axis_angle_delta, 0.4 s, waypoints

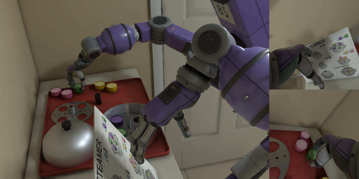R 546 -601 38, 0 0 -100, 50 -86 0, 39, tips 15 20 124, 24 74 125, 6 75 125, -10 40 62. L 520 143 275, 0 0 -100, -100 0 0, 96, tips 15 12 123, 21 -106 124, 4 -106 125, -13 -107 122. Base. Camera 738 577 693, -31 -80 -51, -91 40 -7

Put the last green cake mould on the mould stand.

right position: -2.0 5.3 4.0; rotation: -0.06 -0.14 0.99 0.5; gripper: 2.4; thumb: 0.1 1.0 -0.2; index: -0.1 -0.7 -0.1; middle: 0.0 -0.6 -0.1; ring: 0.0 0.1 -0.5
left position: 0.0 0.0 0.0; index: 0.0 -0.1 -0.1
base: 0.0 0.0 0.0
